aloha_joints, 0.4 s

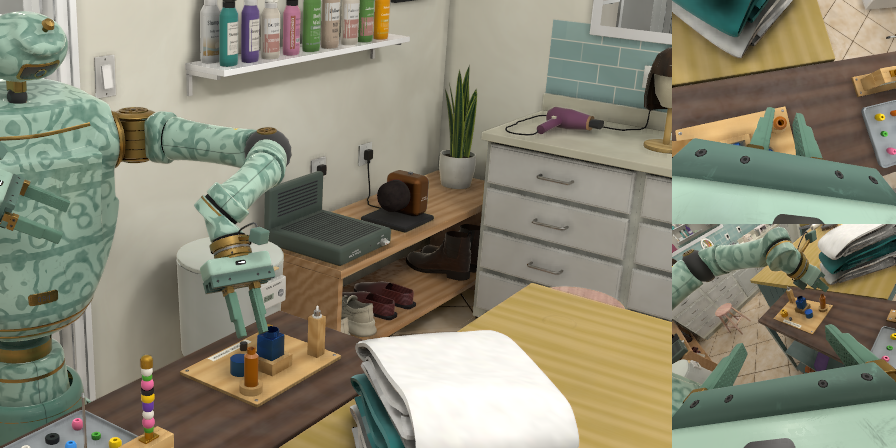R joints 59 42 -31 143 -130 81 2, 399 -53 271, 38 82 -43, 88 -47 -12, 110. L joints 102 34 -97 89 -137 73 35, 665 163 123, 58 -7 -81, -13 -99 -1, 27. Torso joints 290. Camera 1917 -621 822, -75 57 -33, 59 80 4
[1.777, 0.595, -1.689, 1.545, -2.395, 1.273, 0.610, 0.25, 1.030, 0.737, -0.536, 2.492, -2.265, 1.410, 0.033, 1.00, 0.290]

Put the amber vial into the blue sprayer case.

[1.760, 0.595, -1.691, 1.545, -2.411, 1.258, 0.625, 0.25, 1.029, 0.737, -0.535, 2.492, -2.264, 1.410, 0.032, 1.00, 0.290]
